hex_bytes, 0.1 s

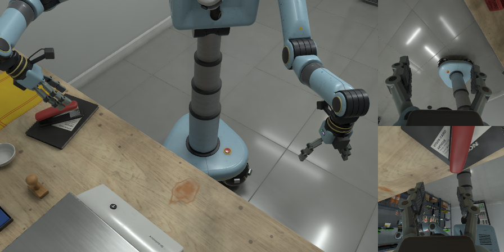R -386 714 726, 51 85 13, -34 5 94, 62. L 401 804 565, 0 100 0, -99 0 -12, 104. Camera 854, 0 76 65, 100 0 0

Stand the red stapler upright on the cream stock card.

76676983A8247E17E96847FF7FF800800800800000
